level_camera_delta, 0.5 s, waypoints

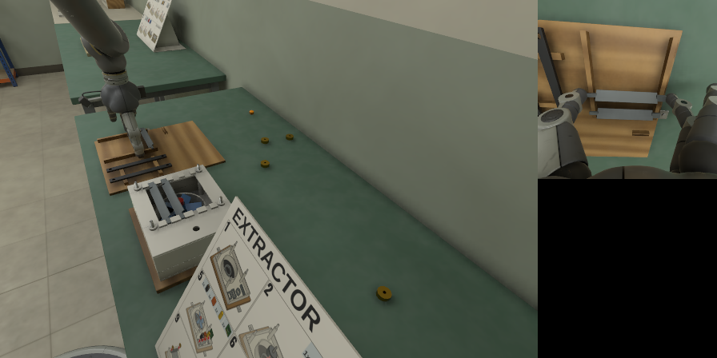R -394 484 782, -1 100 1, -53 -1 85, 136, tips 0 -82 176, 30 124 157, 0 78 178, -30 125 157. Base. Camera 511, 3 63 78, 100 -5 0

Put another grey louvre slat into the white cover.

R502447498500500500483t500504501i500488509m500494501r500489509 B500500500
